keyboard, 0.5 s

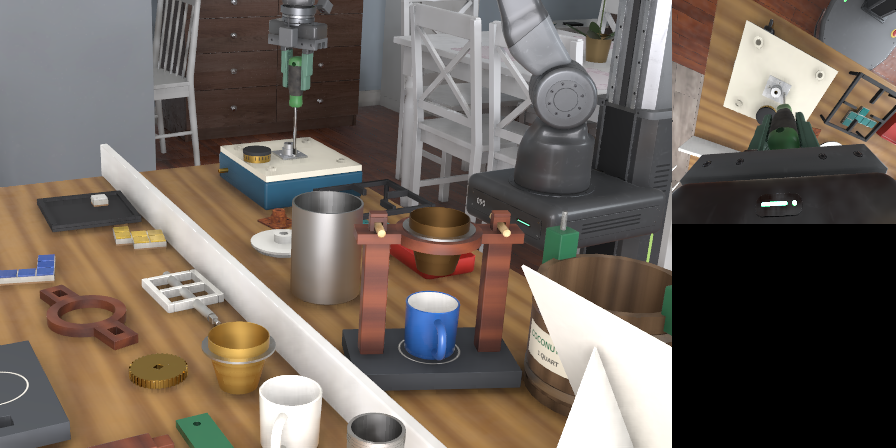R -64 394 1891, 0 100 0, 86 1 -51, 33. Base. Camera 1403, 1 34 94, 100 -4 0

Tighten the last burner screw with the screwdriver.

> d1 e62 x32
